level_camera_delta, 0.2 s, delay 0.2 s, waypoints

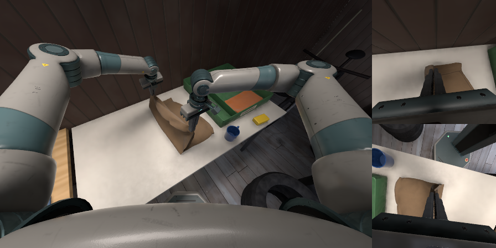R 30 519 340, -9 99 -6, -81 -10 -58, 4. L -230 578 671, -20 93 31, 82 -1 57, 5. Base. Head 0 54. Camera 732, 0 82 58, 100 0 0

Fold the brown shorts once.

R520507515501500499502 L513504510500500500495 B500500500
